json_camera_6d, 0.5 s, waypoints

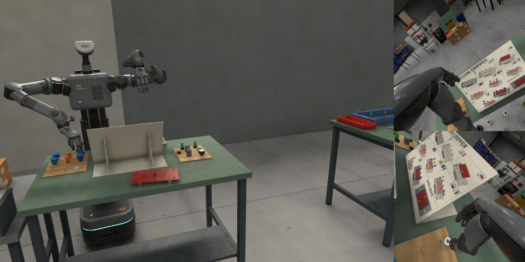R -694 102 1670, 5 96 28, 82 12 -55, 38, tips 17 19 124, 26 74 124, 6 74 124, -13 40 66. L -355 -262 1819, 4 96 29, -34 -26 90, 96, tips 17 13 122, 29 -106 123, 6 -107 125, -18 -107 121. Base. Camera 692, -4 -96 -29
{"right": {"position": [-0.694, 0.102, 1.670], "rotation": [0.566, -0.259, 0.782, 0.823, 0.124, -0.554], "gripper": 0.038, "thumb": [0.017, 0.019, 0.124], "index": [0.026, 0.074, 0.124], "middle": [0.006, 0.074, 0.124], "ring": [-0.013, 0.040, 0.066]}, "left": {"position": [-0.355, -0.262, 1.819], "rotation": [-0.939, 0.131, -0.317, -0.341, -0.261, 0.903], "gripper": 0.096, "thumb": [0.017, 0.013, 0.122], "index": [0.029, -0.106, 0.123], "middle": [0.006, -0.107, 0.125], "ring": [-0.018, -0.107, 0.121]}, "base": [0.000, 0.000, 0.000]}

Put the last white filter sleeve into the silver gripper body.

{"right": {"position": [-0.693, 0.202, 1.677], "rotation": [0.573, -0.259, 0.778, 0.818, 0.126, -0.561], "gripper": 0.038, "thumb": [0.017, 0.019, 0.124], "index": [0.026, 0.073, 0.124], "middle": [0.006, 0.074, 0.124], "ring": [-0.013, 0.040, 0.067]}, "left": {"position": [-0.355, -0.261, 1.820], "rotation": [-0.939, 0.131, -0.317, -0.341, -0.262, 0.903], "gripper": 0.096, "thumb": [0.017, 0.013, 0.122], "index": [0.029, -0.106, 0.123], "middle": [0.006, -0.107, 0.125], "ring": [-0.018, -0.107, 0.121]}, "base": [0.000, 0.000, 0.000]}
